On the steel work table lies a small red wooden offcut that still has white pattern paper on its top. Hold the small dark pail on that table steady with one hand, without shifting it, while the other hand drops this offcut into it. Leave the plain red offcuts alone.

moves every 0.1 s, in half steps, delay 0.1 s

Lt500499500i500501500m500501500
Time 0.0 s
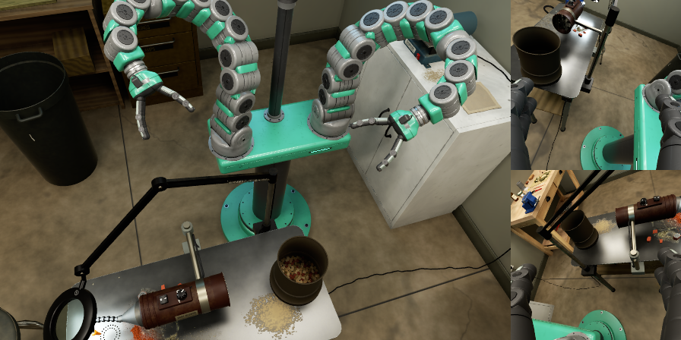C555 R444706430554555437416534458126t500425646i512574647m488574647e439673528 L590723428420553472454477586126t500575645i512426647m488426647e647678510

R499508492501502504500t500506500i500494500m500494500 L497502494500498498500t500494500i500506500m500506500
R497520481503506508500t500512500i500489500m500489500 L494506485501496496500t500488500i500512500m500512500
R495536467506508513500t500511500i500489500m500489500 L487510474501492492500t500488500i500512500m500512500
R491552450508512517500t500509499i500490499m500490499 L483514463502490488500t500490500i500511500m500511500
R488564440509514521500t500507500i500489500m500489500 L478520453502486486500t500493500i500511500m500511500
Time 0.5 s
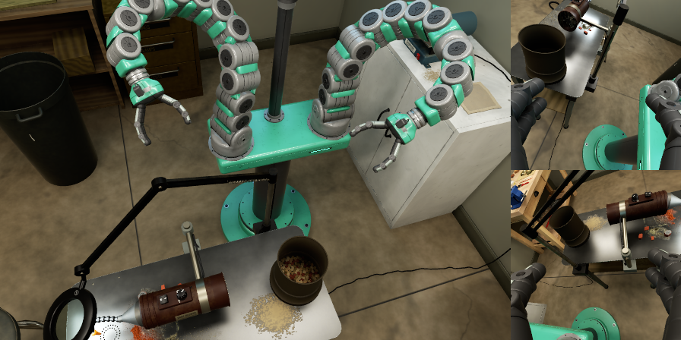C555 R443714422545563436411528465106t500438646i512561647m488561647e442670522 L588725422425558469449479583104t500561646i512440647m488440647e643674507

R489570434511514524500t500506500i500489500m500489500 L474524444502484484500t500495500i500511500m500511500
R487570434511514522500t500506500i500495500m500495500 L472526440502484484500t500495500i500511500m500511500
R487574434511514520500t500506500i500496500m500496500 L470526439502482486500t500494500i500504500m500504500
R487574432510512518500t500500501i500497500m500497500 L468528437502482486500t500493500i500504500m500504500
R485574431508512517500t500512501i500486500m500486500 L468530437504482486500t500492500i500503500m500503500
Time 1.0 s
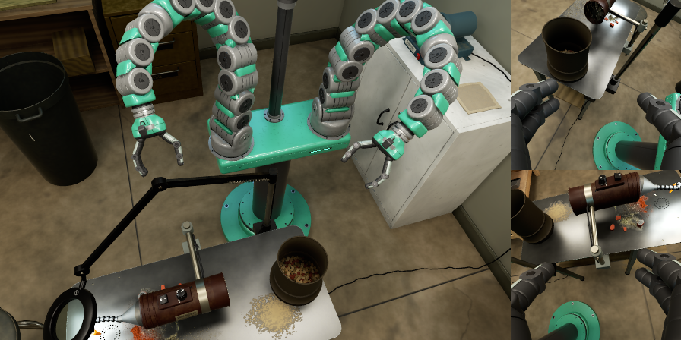C555 R439733404525576440404513477088t500446646i512551647m488551647e445665503 L581732406439569460435485574083t500552646i512452647m488452647e629667494

R485576431508512515500t500501500i500499500m500499500 L470530437504482486500t500499500i500505500m500505500
R485574431508510513500t500506499i500497500m500497500 L468530439504482488500t500487499i500514499m500514499
R485574431506510513500t500498499i500506500m500506500 L468528437503482490500t500498500i500501500m500501500
R485576431505508511500 L470528439503484490500t500494500i500503500m500503500
R483574431503508510500 L470530439501484492500t500503500i500494500m500494500
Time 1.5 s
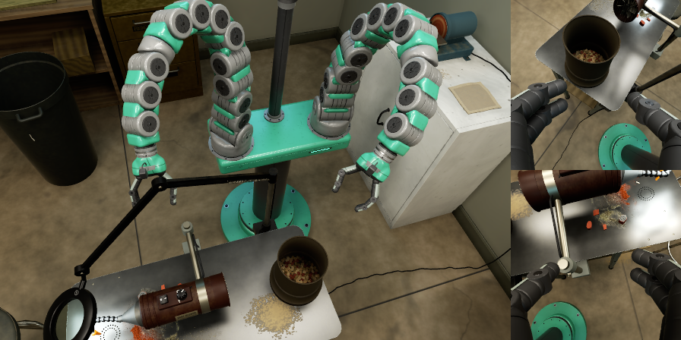C555 R435754386511582444401504486081t500450646i512548647m488548647e445666477 L574740388454577456423489562068t500544646i512459647m488459647e612664478

R483574431501508510500 L470530437501484492500
R485578433499508508500 L470528437501484494500
R485576433499506508500 L470528439501486494500
R487572436499506508500 L475526446499486496500
R488566442497506508500 L478520457498488498500
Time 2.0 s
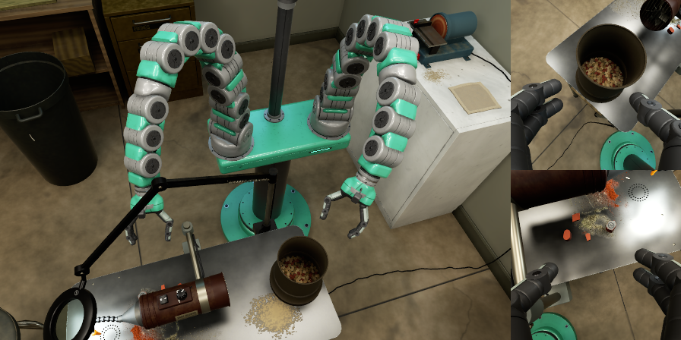C555 R430774367502583444400496492083t500449646i512550647m488550647e442675452 L566747371465580451414494551073t500546646i512456647m488456647e596666464

R488554454495504505500 L484518468498492498500
R494538469495502503500 L489514476
R497520481 L494508487500498500500
R499510492500502502500 L497502495500498500500
hold
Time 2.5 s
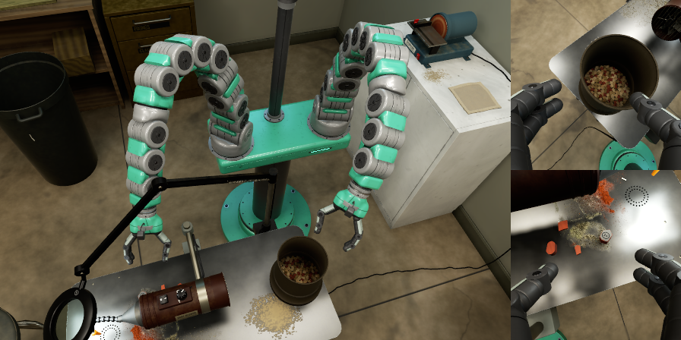C555 R429783360498582443400493494083t500449646i512550647m488550647e440681443 L564750366468580450412494548073t500546646i512455646m488455646e592668459

hold
R500502498t500502500 L500500498i500501500m500501500
R497510490500504502500t500507500i500495500m500495500 L501506494500498498500t500494500i500506500m500506500
R495520477497510504500t500511500i500489500m500489500 L501514490501496496500t500489500i500512500m500512500
R495532467495518505500i500489500m500489500 L500522484501496496500t500489500i500512500m500512500
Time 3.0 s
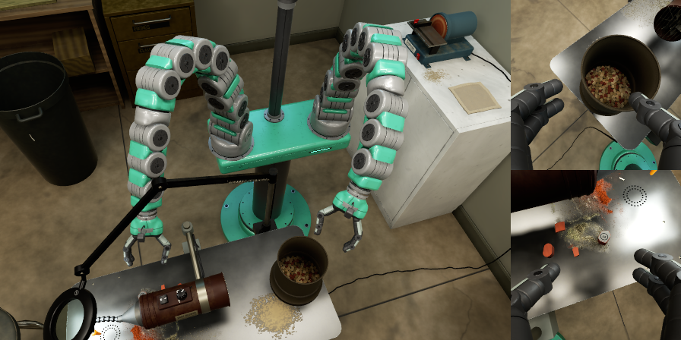C555 R428785357494581442400491498073t500455646i512545647m488545647e441682439 L564751365470581449412496546063t500541646i512461647m488461647e590669457

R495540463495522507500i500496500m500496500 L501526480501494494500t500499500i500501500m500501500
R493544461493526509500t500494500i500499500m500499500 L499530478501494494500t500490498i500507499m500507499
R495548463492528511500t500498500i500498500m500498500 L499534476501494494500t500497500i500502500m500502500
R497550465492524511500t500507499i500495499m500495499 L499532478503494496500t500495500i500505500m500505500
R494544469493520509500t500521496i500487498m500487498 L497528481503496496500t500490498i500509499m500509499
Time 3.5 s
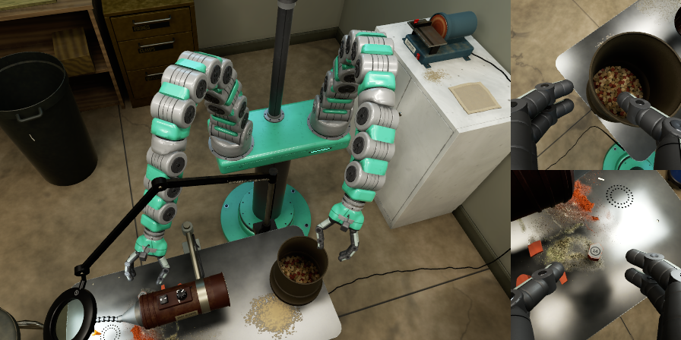C555 R426798347475577441403485520063t500459646i512538647m488538647e455691421 L564760359476583449409499542046t500532645i512469646m488469646e584673450

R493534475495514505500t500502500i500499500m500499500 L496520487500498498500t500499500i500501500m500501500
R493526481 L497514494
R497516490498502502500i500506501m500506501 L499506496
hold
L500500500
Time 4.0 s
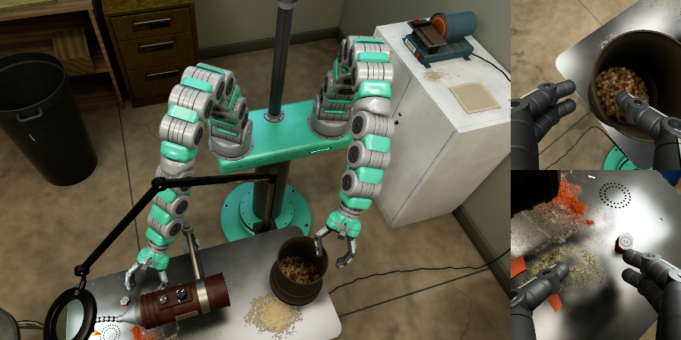C555 R425804342470575441405483527059t500461646i512537647m488537647e458697413 L563763356477583449409500541043t500531645i512470646m488470646e583675448

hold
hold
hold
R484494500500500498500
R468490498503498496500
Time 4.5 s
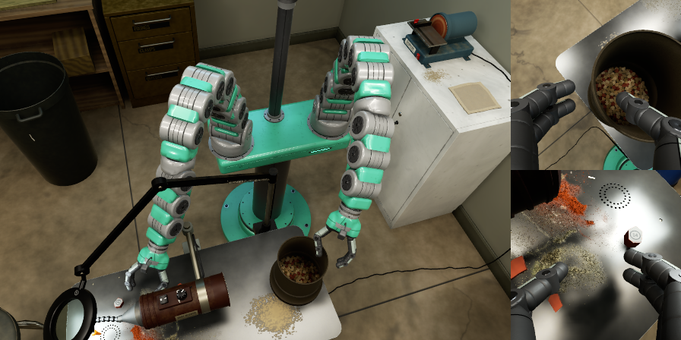C555 R424803342470575441405483527060t500461646i512538647m488538647e456697414 L563763357477583449409500541043t500531645i512470646m488470646e583675448

R452488493505498495500
R441486488509500495500
R441488478511500495500
R451500475513500496500
R467510477511500495500
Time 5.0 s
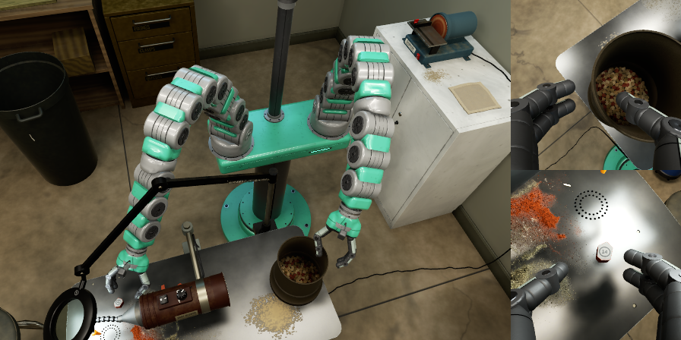C555 R410800338474581447404485525060t500461646i512538647m488538647e447696411 L563763357477583449409500541043t500531645i512470646m488470646e583675448

R482516483
hold
R498504498
hold
hold
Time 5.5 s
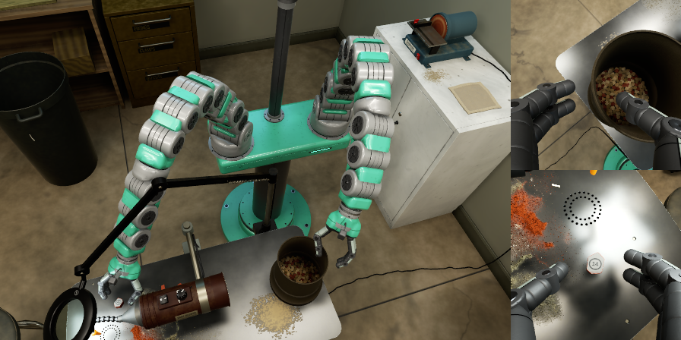C555 R407803336475582449404486525060t500461646i512538647m488538647e446698408 L563763357477583449409500541043t500531645i512470646m488470646e583675448

R497510495500494500500t500503500i500497500m500497500 L497510494t500498500i500502500m500502500
R493518489500490500500t500509500i500491500m500491500 L494524485t500495500i500504500m500504500
R491524489500490502500t500512500i500488500m500488500 L491534481i500504500m500504500
R493522489t500512500i500488500m500488500 L491536479t500495500i500504500m500504500
R495514491498496500500t500513500i500487500m500487500 L491534481t500495500i500504500m500504500
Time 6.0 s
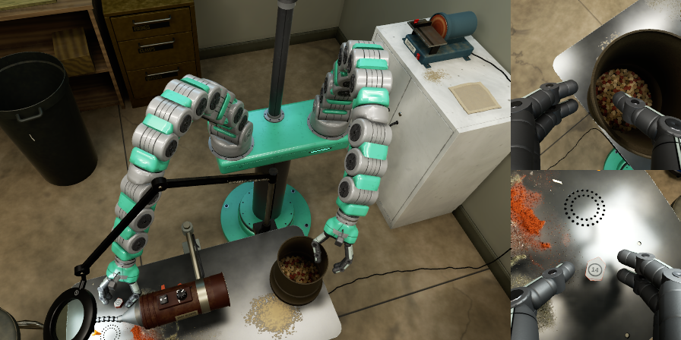C555 R406807333477582448403485519038t500472646i512527647m488527647e440702406 L562769353477583449409500541035t500526645i512474646m488474646e582679443

R497508494t500513500i500487500m500487500 L492528483t500495500i500504500m500504500
Rt500503499i500498499m500498499 L495518489t500495500i500504500m500504500
Rt500506498i500495498m500495498 L497510495t500495500i500504500m500504500
Rt500503500i500496500m500496500 Lt500496500i500504500m500504500
Rt500504500i500496500m500496500 Lt500496500i500504500m500504500
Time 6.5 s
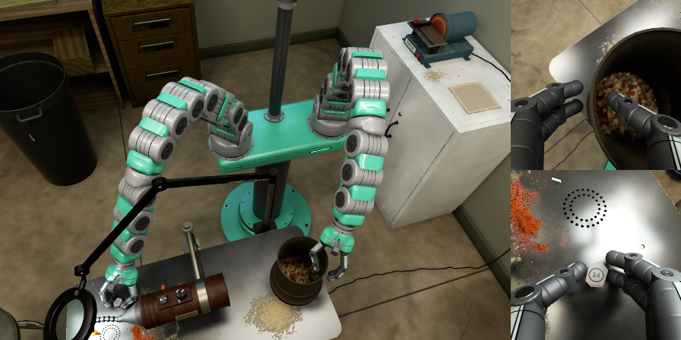C555 R405808332478582447403485518017t500483645i512517646m488517646e438703406 L560774350477583449409500541021t500518645i512480646m488480646e581683439

Rt500506498i500495499m500495499 Lt500496500i500504500m500504500
Rt500509496i500495498m500493497 Lt500496500i500504500m500504500
Rm500492497 Lt500496500i500504500m500504500
Rt500508497i500496499m500490497 Lt500496500i500504500m500504500
Lt500496500i500504500m500504500
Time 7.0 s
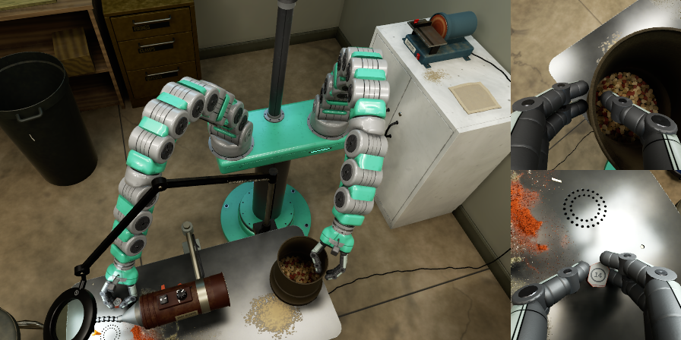C555 R405808332478582447403485518012t500486644i512512645m488517647e438703406 L560774350477583449409500541010t500512645i512485646m488485646e581682439

Lt500496500i500504500m500504500
Lt500496500i500504500m500504500
Lt500496500i500504500m500504500
R502498502 Lt500496500i500504500m500504500
R510488512500496498500 Lt500501500i500504500m500504500
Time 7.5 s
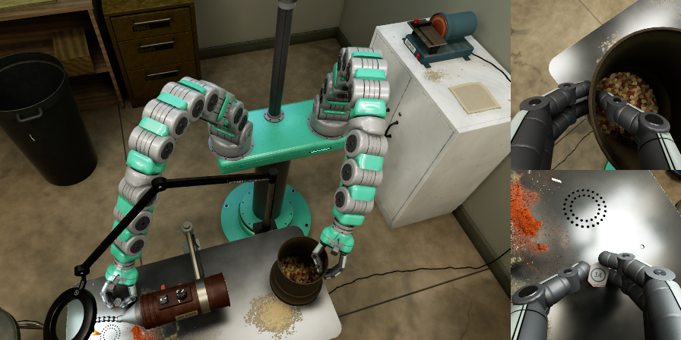C555 R406808333478582447403485518011t500486644i512511645m488517647e438703407 L560774350477583449409500541001t500508646i512490647m488490647e581682439

R523476521499490496500i500499500m500489496 Lt500498498i500501499m500501499
R538462532497484494500 Lt500493497i500503498m500503498
R551452539495480493500 Lt500489495i500505497m500505497
R561442541493476491500 Li500506498m500506498
R571438542493472491500
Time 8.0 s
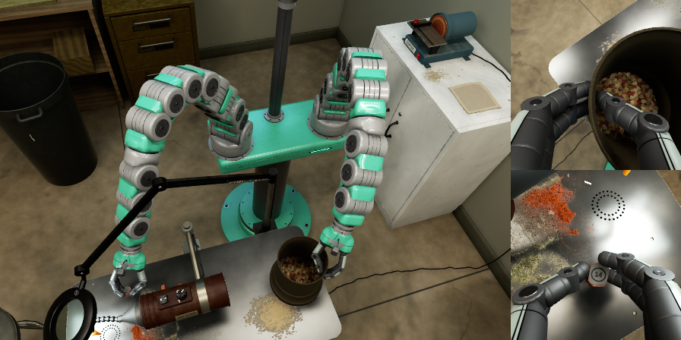C555 R417797341491580441400491503011t500486644i512510645m488517647e434694423 L560774350477583449409500541000t500507645i512491646m488491646e581683439

R573440539493472491500 Li500507497
R574440533493470491500 Lm500507497
R580444531493470491500
R583446528491470491500 L500500500
R584450522489468490500
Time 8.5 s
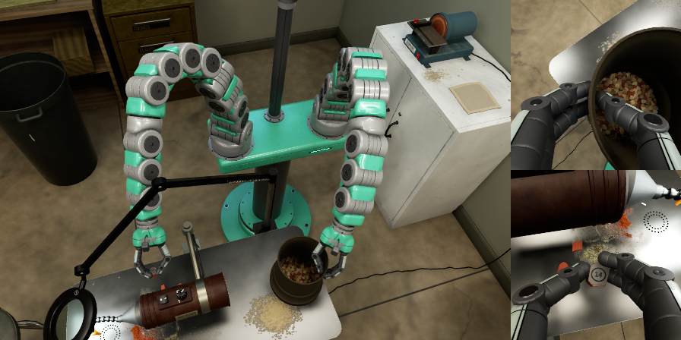C555 R439781351513576436403497477011t500486644i512510645m488517647e432687443 L560774350477583449409500541000t500507645i512491646m488491646e581683439

R586450520490468488500
R590456519490468488500
R591460515488468488500t500507498m500488495
R593462511486468488500
R595466511488468488500
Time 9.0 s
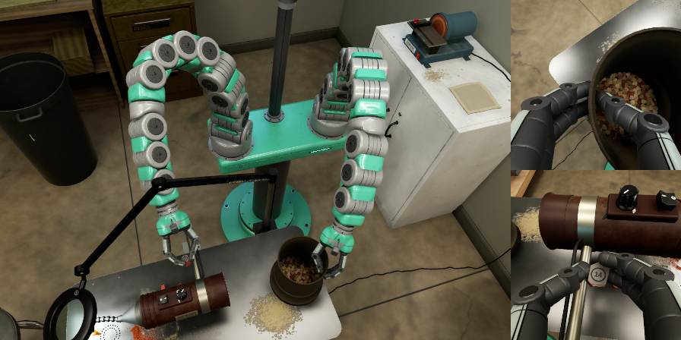C555 R465769355538566435413501450011t500486645i512510645m488517646e428689453 L560774350477583449409500541000t500507645i512491646m488491646e581683439

R596472509488468486500e479540507
R598476506486468486500i500501500e478548497
R598480504486470486500e486548486
R598484504488470486500e495542475
R600488504488470486500e503536464
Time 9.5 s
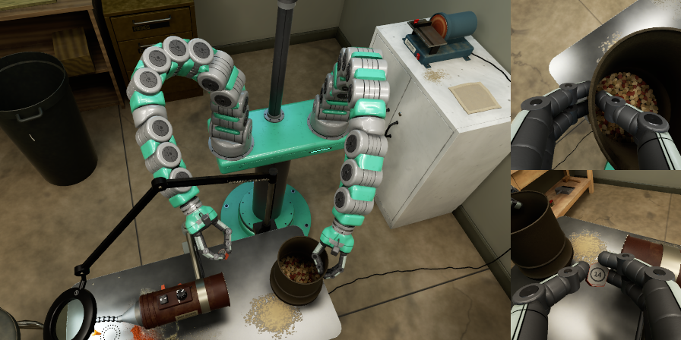C555 R492762358562553442431503428011t500485645i512511645m488517646e426699451 L560774350477583449409500541000t500507645i512491646m488491646e581683439

R603490502488470486500e510532455
R603494500488472486500e515532450
R601496498488474486500e522532445
R601500498488474486500e527532439
R599506498488476488500e533532438
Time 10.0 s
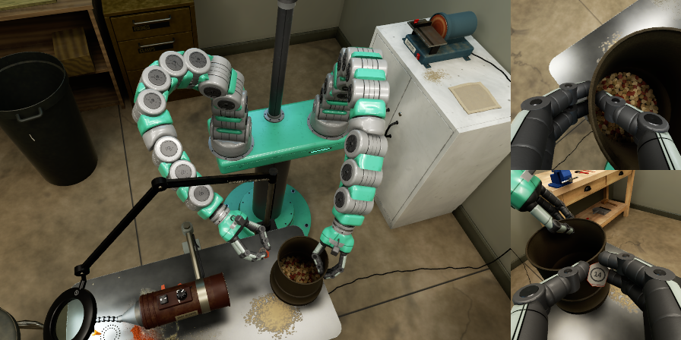C555 R521760358581538456452501412011t500485645i512511645m488517646e432706436 L560774350477583449409500541000t500507645i512491646m488491646e581683439

R593510497489480490500e535532440
R581510497491482491500e536528446
R561508496493486493500e530520458
R541508498495492495500e522512471
R520504499e512506486
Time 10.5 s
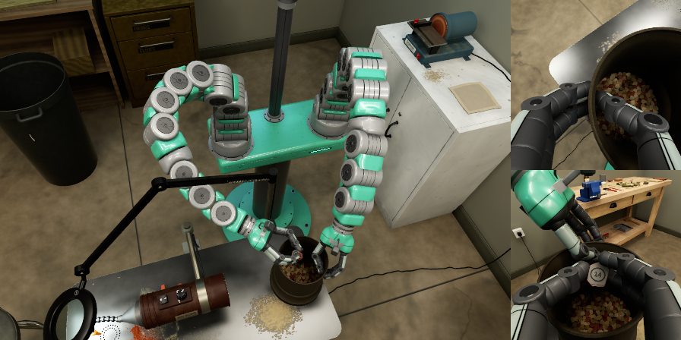C555 R540762358590529466466497406011t500485645i512511645m488517646e441712423 L560774350477583449409500541000t500507645i512491646m488491646e581683439

hold
R500500500
hold
Rt500506498i500501501m500491497
Rt500502499m500497499
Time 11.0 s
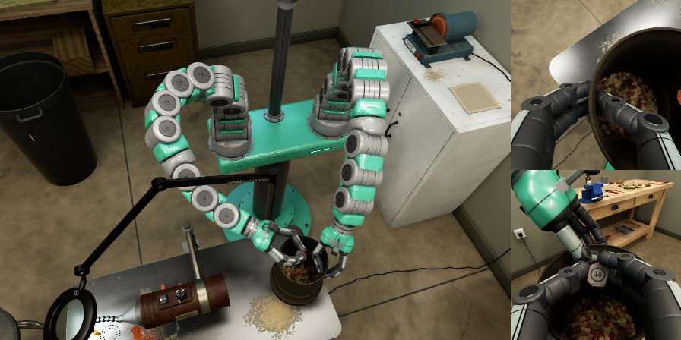C555 R541762358590529466466497406011t500485645i512511645m488517646e441713423 L560774350477583449409500541000t500507645i512491646m488491646e581683439

Rt500499500i500501500m500501500
Rm500501500
Rt500498500i500502500m500501500
Rt500498500i500503500m500502500
Rt500493500i500507501m500506500
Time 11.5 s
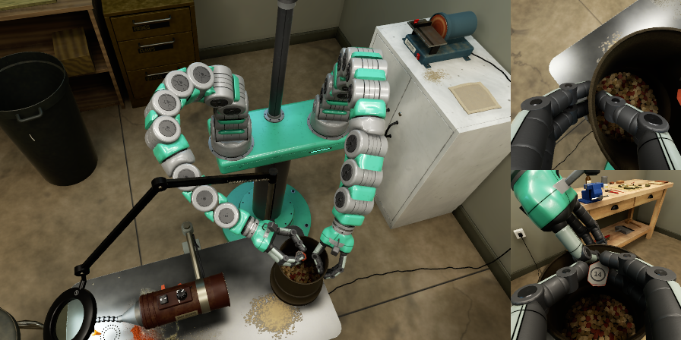C555 R541762358590529466466497406016t500483645i512513645m488519647e441713423 L560774350477583449409500541000t500507645i512491646m488491646e581683439

Rt500490500i500512501m500509500
Rt500491500i500512501m500506500
hold
hold
Rt500499500
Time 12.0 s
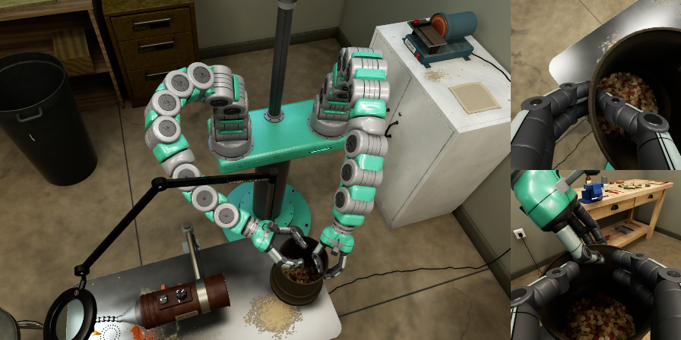C555 R541762358590529466466497406036t500473645i512526646m488526647e441713423 L560774350477583449409500541000t500507645i512491646m488491646e581683439

Ri500501500
hold
hold
hold
hold
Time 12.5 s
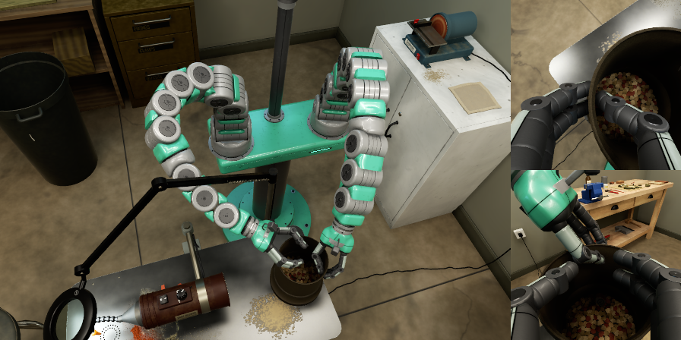C555 R541762358590529466466497406037t500472645i512527646m488526647e441713423 L560774350477583449409500541000t500507645i512491646m488491646e581683439

hold
hold
hold
hold
hold
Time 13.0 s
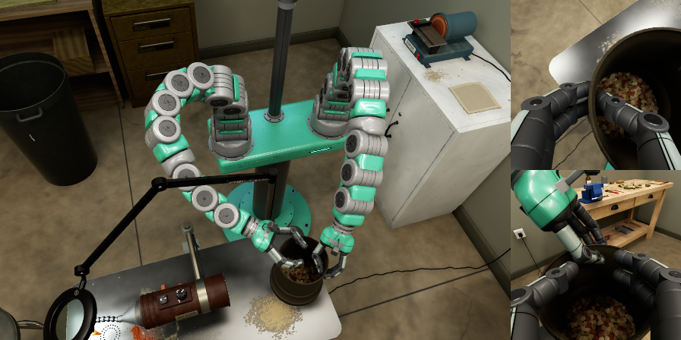C555 R541762358590529466466497406037t500472645i512527646m488526647e441713423 L560774350477583449409500541000t500507645i512491646m488491646e581683439

hold
hold
Lt500492497
hold
hold
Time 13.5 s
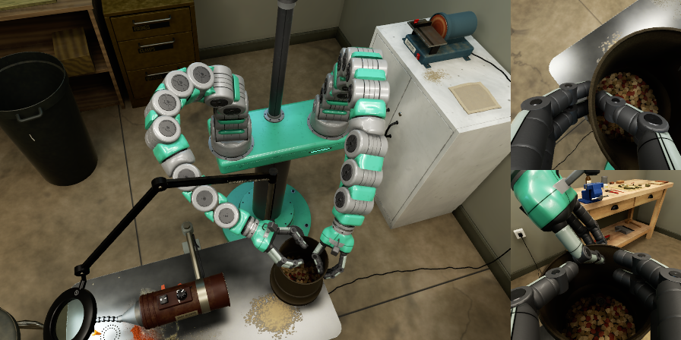C555 R541762358590529466466497406037t500472645i512527646m488526647e441713423 L560774350477583449409500541000t500507645i512491646m488491646e581683439

hold
hold
R492494503t500495500i500505500m500505500 Lt500496498i500503499m500504499
R481488507t500489500i500511500m500511500 Lt500499500i500501500m500501500
R470484510t500485500i500515500m500516500e490470515 Lt500501500i500499500m500499500
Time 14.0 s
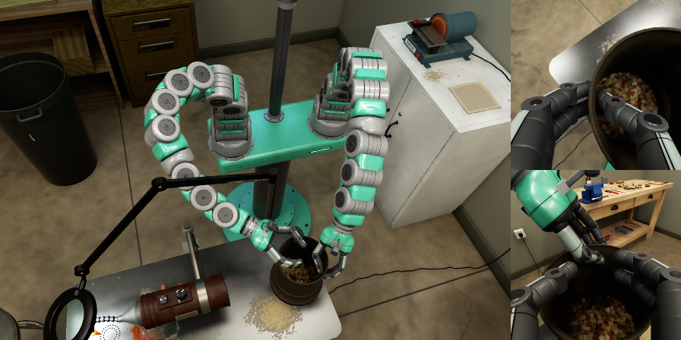C555 R539761359590529466466497406046t500468645i512531646m488531647e440711424 L560774350477583449409500541000t500507646i512491646m488491646e581682439

R460482509t500488500i500512500 Lt500502500i500498500m500498500
R450478509 Li500498500m500498500
R444472512 L500498500t500502500i500497500m500497500
R442472510 L503482505t500510500i500492500m500492500
R445476506500500502500 L505460511t500515500i500487500m500487500
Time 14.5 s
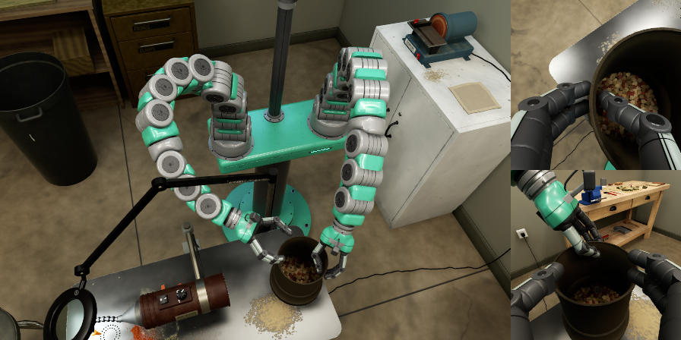C555 R526755362589529466465497406069t500456645i512542646m488543647e434703432 L561772350477583449409500541008t500512646i512487646m488487646e581682440

R453478506 L507436519t500518499i500483500m500483500
R459482504 L509420523t500516499i500484500m500484500
R469488502502500500500 L510418528t500510500i500491500m500491500
R482492501 L508424527i500496500m500496500
R492494501 L505438521
